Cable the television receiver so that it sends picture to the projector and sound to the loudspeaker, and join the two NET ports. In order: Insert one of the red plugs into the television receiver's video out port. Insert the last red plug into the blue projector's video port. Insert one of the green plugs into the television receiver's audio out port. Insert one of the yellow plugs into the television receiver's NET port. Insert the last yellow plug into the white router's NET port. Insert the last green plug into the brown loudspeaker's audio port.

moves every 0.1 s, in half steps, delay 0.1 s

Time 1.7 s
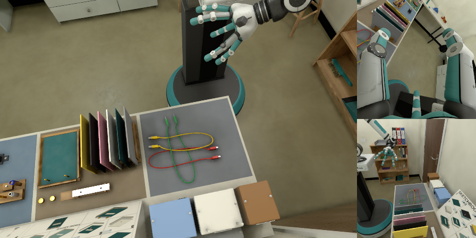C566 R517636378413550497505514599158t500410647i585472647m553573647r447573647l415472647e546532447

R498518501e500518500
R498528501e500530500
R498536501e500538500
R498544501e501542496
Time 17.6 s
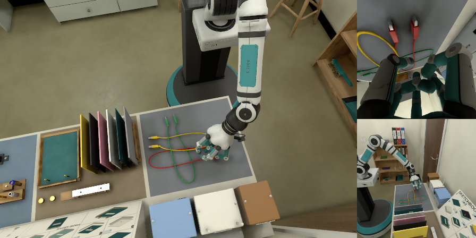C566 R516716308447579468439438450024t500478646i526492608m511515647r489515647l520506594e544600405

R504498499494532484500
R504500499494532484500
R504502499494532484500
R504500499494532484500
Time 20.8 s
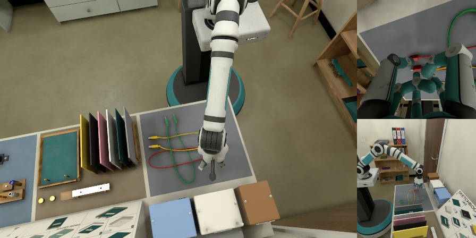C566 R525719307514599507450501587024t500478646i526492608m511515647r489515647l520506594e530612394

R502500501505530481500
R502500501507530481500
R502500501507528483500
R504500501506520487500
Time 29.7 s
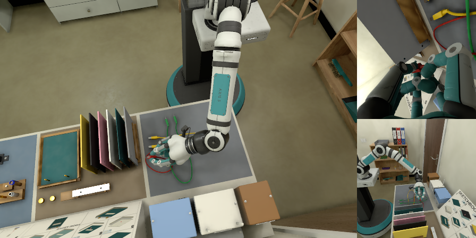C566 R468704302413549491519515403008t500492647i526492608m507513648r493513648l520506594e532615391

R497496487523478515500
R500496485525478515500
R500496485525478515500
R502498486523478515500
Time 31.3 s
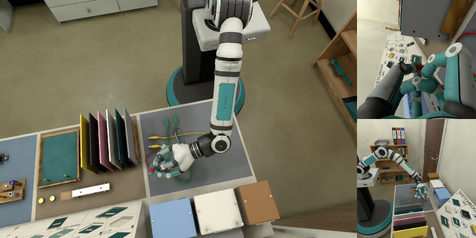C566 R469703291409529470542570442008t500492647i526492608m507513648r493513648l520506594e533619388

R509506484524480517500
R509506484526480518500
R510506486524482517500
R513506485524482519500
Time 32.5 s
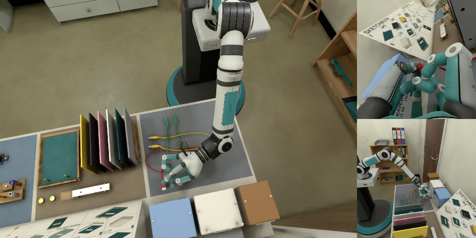C566 R480709278419514444513599507008t500492647i526492608m507513648r493513648l520506594e535627383

R514504464510492509500
R510498465
R504498478
hold
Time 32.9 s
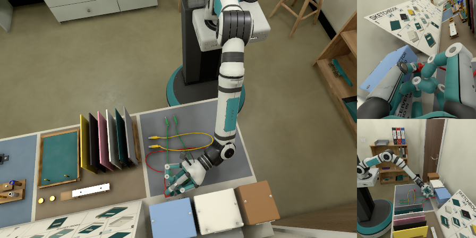C566 R482710270420514442509599512008t500492647i526492608m507513648r493513648l520506594e536631381

hold
hold
hold
hold
R501498498500502500500
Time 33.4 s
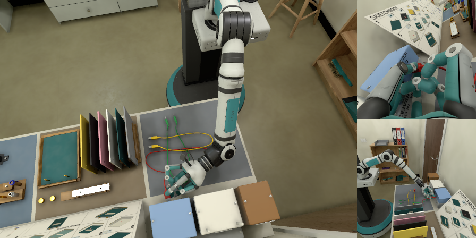C566 R482710270420514441509599511008t500492647i526492608m507513648r493513648l520506594e536631381

R503496497499504502500
R501496496499504502500
R499496498
R499496498
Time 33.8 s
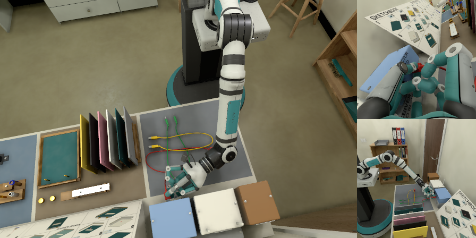C566 R482710269419513443508599511008t500492647i526492608m507513648r493513648l520506594e537633380

R502496499
hold
R504498501
hold
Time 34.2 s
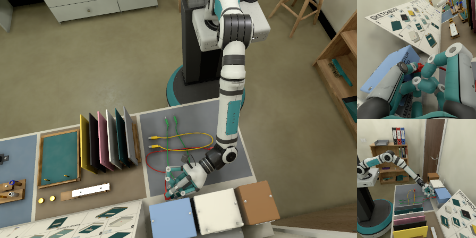C566 R483710269419513444508599511008t500493647i526492608m507513648r494513648l520506594e537633380

R502500501
R500500500
R498500501
R496498501502500494500
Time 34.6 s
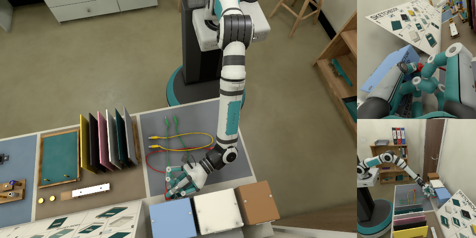C566 R483710269419513443508599511008t500493647i526492608m507513648r494513648l520506594e537633380

R498496501503500490500
R499494502501500498500
R500496500498500508500
R502500501497500512500
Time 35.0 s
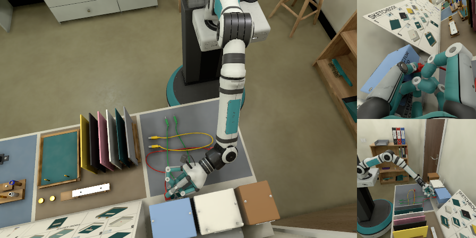C566 R483710269419514444509599512008t500493647i526492608m507513648r494513648l520506594e537633380

R502500501497500512500
R502498501499500504500
R500496500502500494500
R500496500502498492500
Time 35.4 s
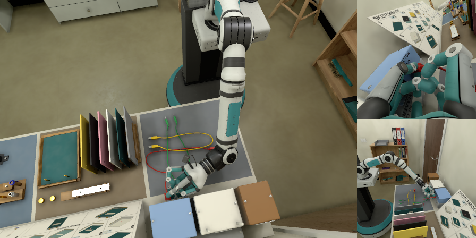C566 R483710269418512444507599511008t500493647i526492608m507513648r494513648l520506594e537634380

R498498499
hold
R500498500
hold
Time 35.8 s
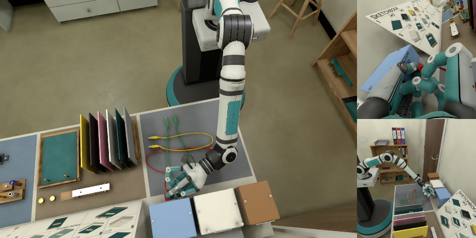C566 R483710269419513443508599512008t500493647i526492608m507513648r494513648l520506594e537633380

hold
R501496498501500490500
R499494498503500482500
R499496498502500486500
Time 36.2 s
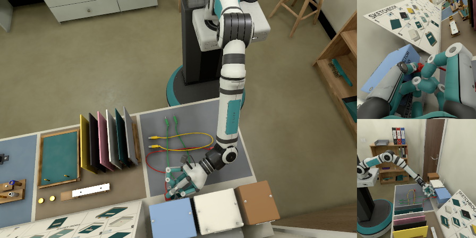C566 R483710268420519443514598513008t500493647i526492608m507513649r494513648l520506594e537631381

R501498498499500496500
R501500496497500510500
R501502496497500518500
R501502496496500522500
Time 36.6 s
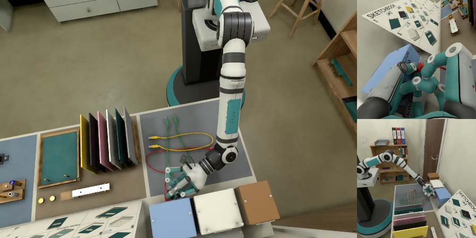C566 R483710268419515444510599512008t500493647i526492608m508513649r494513648l520506593e537633380

R502502494496498522500
R502502494498498514500l500501500
hold
R501496496500500492500l499502502
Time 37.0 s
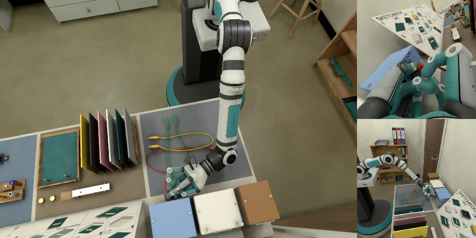C566 R483710268418506443500599510008t500493647i526492608m507513649r494513648l520506592e537637378

R499494496502500484500
R499494496501500488500l498500503
Rl498498503
hold
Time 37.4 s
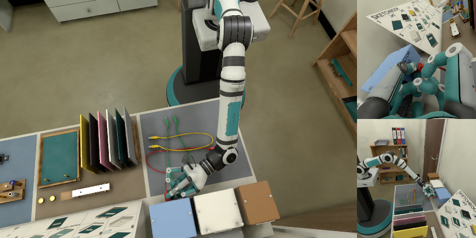C566 R483710268419513443508599511008t500493647i526492608m507513649r494513648l520508593e537634379

hold
R500498500
R499498502
R499498504
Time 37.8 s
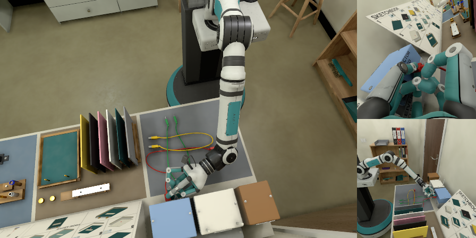C566 R483710268419513443508599511008t500493647i526492608m507513649r494513648l520506594e537634380

hold
hold
R499498502
Rt500504496m502502500r497503500l501500499
Rt500489500m503504500r495506500l501500498
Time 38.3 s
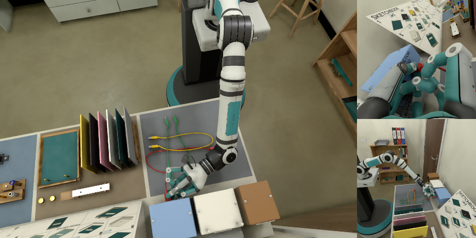C566 R483710268419513443508599511009t500492647i526492608m507514649r493514649l519506594e537634380

Rm504504500r495506500l502500497
Rt500489499r495506500l501500499
Rt500488499m501500500r499501500
Rt500488500m501499499r500498499l499500501
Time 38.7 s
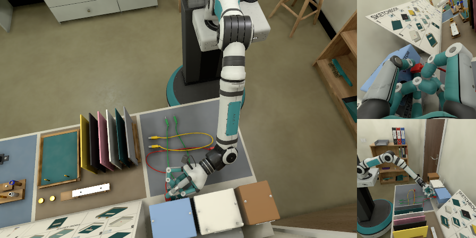C566 R483710268419513443508599511026t500479645i526492608m510517649r488520648l521506592e537634380

Rt500492501
Rm501500499
Rr500499499
Rm501500499
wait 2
R520494516501500498500r499500500
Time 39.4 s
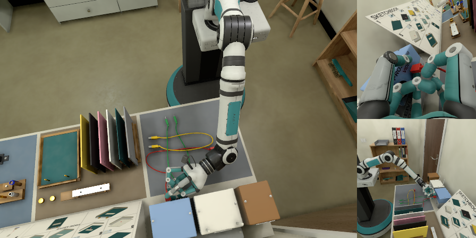C566 R483710268419513443508599511030t500471646i526492608m512516647r489517647l520506593e537634380

R538490529502500494500
R527488522500500484500
R506488510502502471500
R497488503504502464500
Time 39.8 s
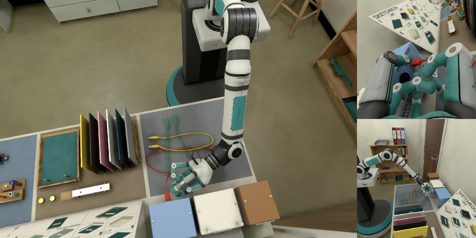C566 R488709272420520443517598512030t500471646i526492608m512516647r488517647l520506593e539626384

R495488503504502462500
R493488502506502464500
R493488502506502464500
R495488503504502464500
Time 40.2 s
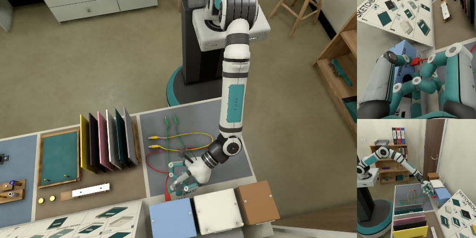C566 R487707272428544446543589515030t500471646i526492608m512516647r488517647l520506593e536618389

R495488503504500464500
R494488500504500464500
R492488500504502462500
R492492500504502462500
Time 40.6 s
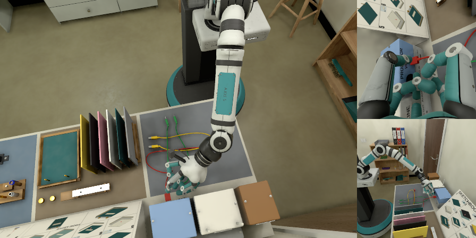C566 R487706272443563448566573517030t500471646i526492608m512516647r488517647l520506593e532613392

R489492501504502464500
R489494501504500464500
R488496497504500464500
R488496497504502462500
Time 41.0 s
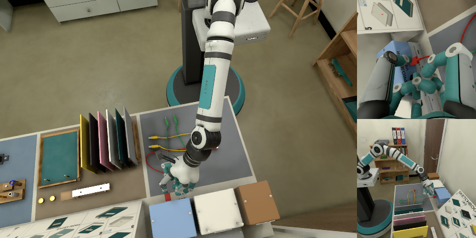C566 R485705272459577450582555518030t500471646i526492608m512516647r488517647l520506593e528613394

R490496499504502462500
R488496499504500464500
R488498497504500464500
R490496497504500464500
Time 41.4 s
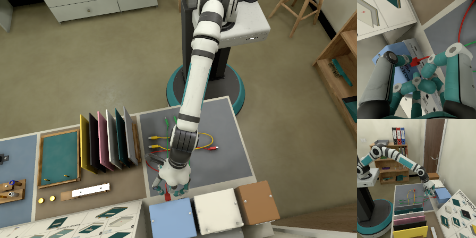C566 R483705271485587454595526518030t500471646i526492608m512516647r488517647l520506593e519617392

R490496499503500466500
R492496500504502472500
R494496498501502480500
R498498499501500490500
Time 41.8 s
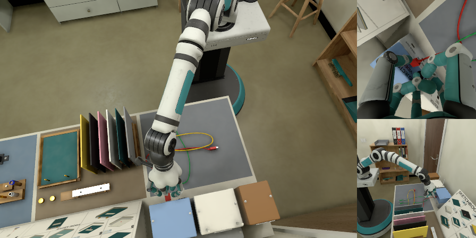C566 R481705270505590457598503517030t500471646i526492608m512516647r488517647l520506593e513624390

hold
hold
R501496502
hold
hold
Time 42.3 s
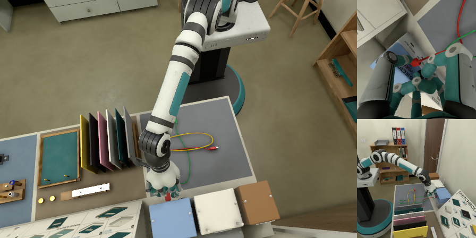C566 R481704270507590457598500518030t500471646i526492608m512516647r488517647l520506593e512624390

hold
R501496502
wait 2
R501498502
hold
R502506501
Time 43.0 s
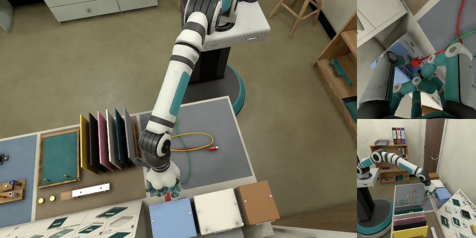C566 R481704270507590457598500517030t500471646i526492608m512516647r488517647l520506593e513624390

R504520495499500498500
R503526490
R503522490
R504514495
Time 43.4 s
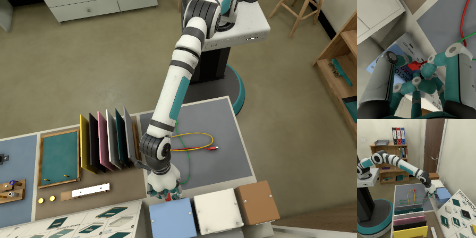C566 R482710268508590457598499518030t500471646i526492608m512516647r488517647l520506593e512628388

hold
Rr498500500
Rr496499501
Rr495499501
Rt500510502m495494499r497500501
Rt500511501r503493500
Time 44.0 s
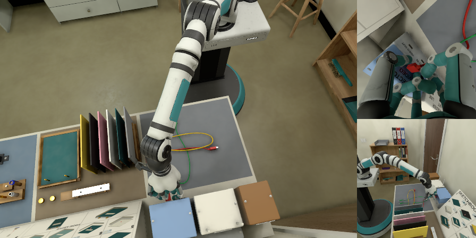C566 R482710268509590456598499518027t500473647i526492608m511515647r489516647l520506593e512628388

Rt500512500m495493499
Rt500517496m495492497
Rt500517495m495491497
Rt500518494m494490495r502496499
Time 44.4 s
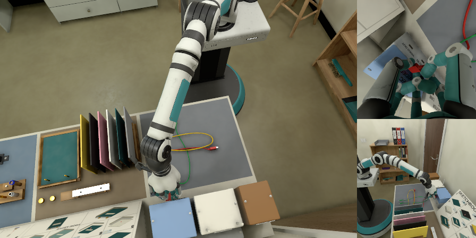C566 R482710268508590456598499517017t500481650i526492608m508513648r491513648l520506593e512628387

Rt500520491r503494498
Rm495488494
Rt500519491m496487494
R504498501
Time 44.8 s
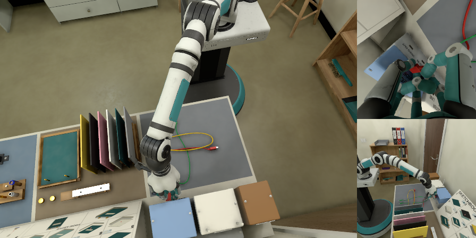C566 R481710268508590456598499517017t500484650i526492608m507514649r491514649l520506593e512628388

hold
hold
R502498509
R500500516
R498502522
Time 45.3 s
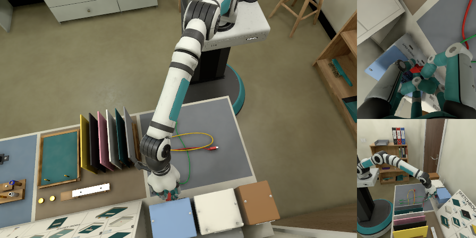C566 R481710269508590456598499517017t500484650i526492608m506515649r490514650l520506593e512627388

R494504523501498498500
R484518512501494498500
R476536504502490499500
R469550500504488499500
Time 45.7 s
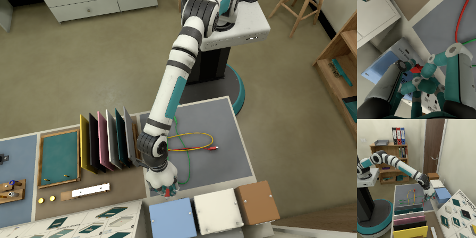C566 R478715272511590458598498521017t500484650i526492608m507515649r490515650l520506593e509629388

R468550497505486497500
R477538492504488499500
R487522488502494501500
R496508493500498500500
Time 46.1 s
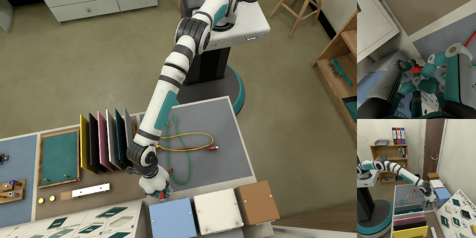C566 R473724270515591462596496529017t500484650i526492608m507515649r490515650l520506593e505643384

hold
hold
R501496496496506499500
R500494492494510500500
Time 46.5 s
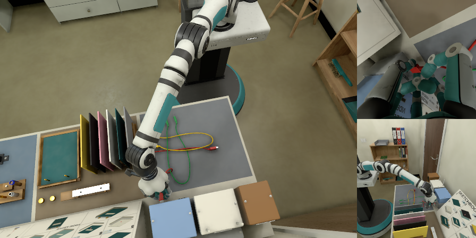C566 R472724269515591460596496528017t500484650i526492608m507515649r490515650l520506593e505644384

R500496494496506501500
R501496498498502499500
R501496498
R502494499
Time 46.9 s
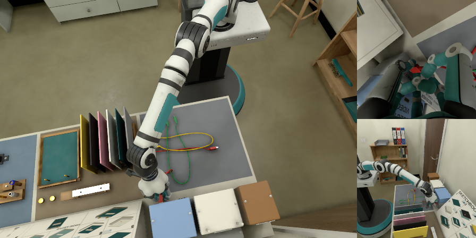C566 R472724267514590458597497525018t500485650i526492608m508515649r491515650l520506593e505644384

R504496499
R506496500
R504498501
hold
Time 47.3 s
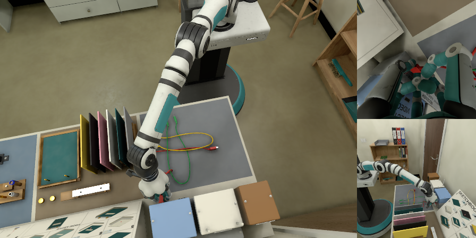C566 R473724267514590458597497525018t500485650i526492608m508515649r491515650l520506593e505644384

R501500502
R499500502
R498498501500500494500
R498496501501500490500
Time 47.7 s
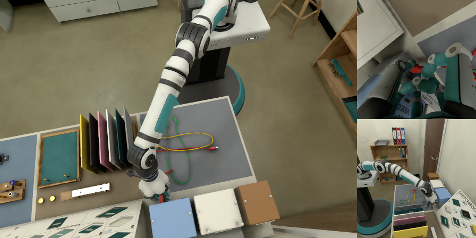C566 R472724267516590458597495525018t500485650i526492608m508515649r491515650l520506593e504645383

R500494500500500500500
R504494501497500510500
R506494502497500512500
R506496502499500512500
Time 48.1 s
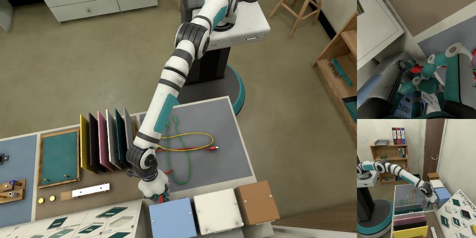C566 R472724267513590458597498525018t500485650i526492608m508515649r491516650l520506593e505643384

R504498501499500502500
R502498501500500494500
R500498500500500494500
hold
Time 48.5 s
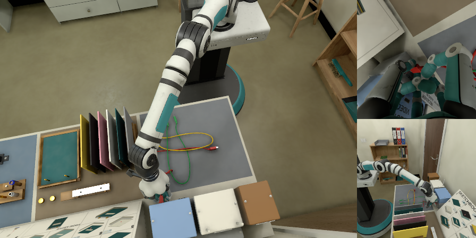C566 R473724267513590458597498525018t500485650i526492608m508515649r491516650l520506593e505643384

hold
R501496498503500490500
R499498496503500482500
R499498498502500486500
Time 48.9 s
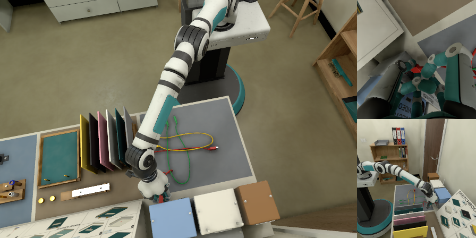C566 R472724266519589460596490525018t500485650i526492608m509515649r492516650l520506593e503650383

R502496499499500496500
R505496497497500510500
R507496496495500519500
R509496496494500521500
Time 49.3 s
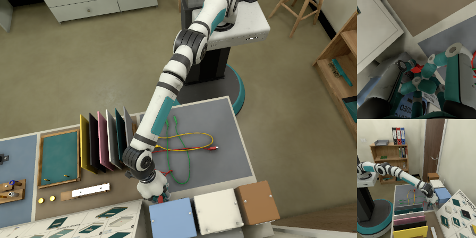C566 R472724266515590459597495525018t500485650i526492608m510515650r493516649l520506593e505647383

R507494498496500522500
R507494498498498516500
R505496497499498504500
R501496496500500492500
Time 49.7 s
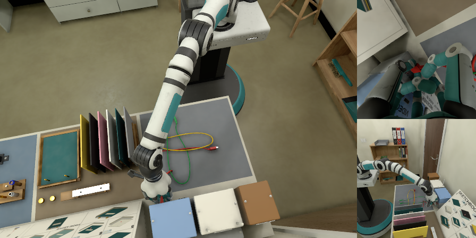C566 R473724266507590458597505525017t500484650i526492608m509515649r493515649l520506593e507642383

R499496496500500484500
R501496496499500487500
hold
hold
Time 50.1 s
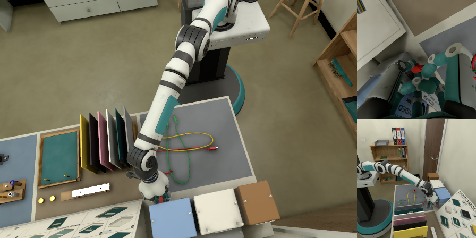C566 R472724266514590459597497525017t500485650i526492608m510514649r493516649l520506593e505646383

hold
R502496501
R501496502500500500500
hold
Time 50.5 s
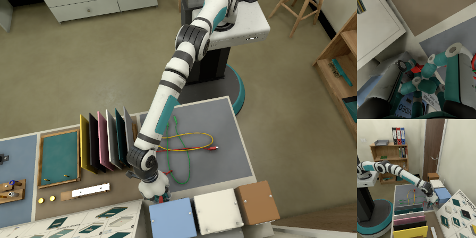C566 R472724266514590459597497525017t500485650i526492608m510515649r493516649l520506593e505646383

R501498502
hold
hold
Rt500503497m503503500r495506501
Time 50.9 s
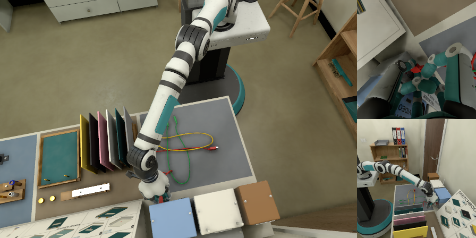C566 R472724266514590459597497525018t500485650i526492608m509515649r493516649l520506593e505646383

Rt500490499m504506500r496506500
Rm505506500r496506500
Rt500490499m505505500r496505500
Rt500490498m505505499r497501499
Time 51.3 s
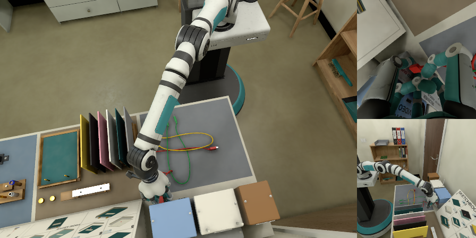C566 R473724266514590459597497525034t500475649i526492608m514521649r488522649l520506593e505646383

R499496502t500491498m505505499r497500498
Rt500494499m505506499r495499498
Rr494499498
Rr493498499
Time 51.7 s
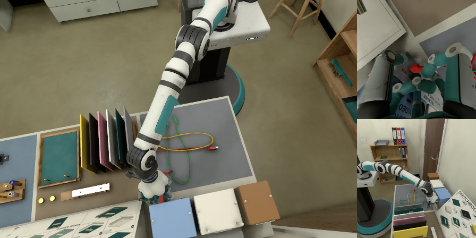C566 R472724266514590459597497525044t500467647i526492608m519526648r487521646l520506593e505646383

Rr492498501
R502496501r492498503
Rr494496502
R502494501r495495502
R498484508499498502500r495496502
